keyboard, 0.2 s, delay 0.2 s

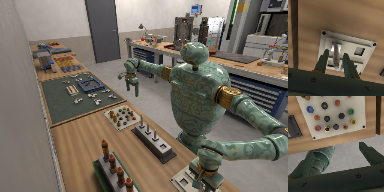R -99 516 1010, 0 100 0, -58 0 82, 110. L 215 622 357, 0 100 1, -58 0 82, 34. Base. Camera 700, -1 48 88, 100 2 0

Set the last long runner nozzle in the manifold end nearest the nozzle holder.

L> x34
